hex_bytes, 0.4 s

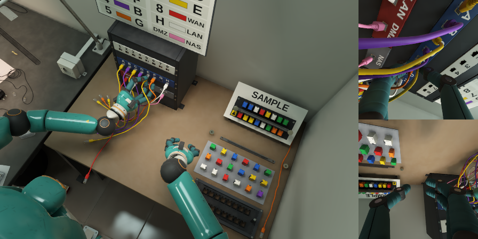R 46 975 367, 15 77 61, -97 0 24, 31, tips 0 -25 146, 12 23 147, -12 23 146. L -98 968 629, 57 -4 82, -47 -83 29, 12, tips 0 7 145, 12 -11 143, -12 -33 147. Base. Camera 1171, 3 90 43, 100 -3 0

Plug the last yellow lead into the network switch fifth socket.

800800800800800800C128008008008008008008008008008008008007EC808804FFF800800800800800800800800800800800800
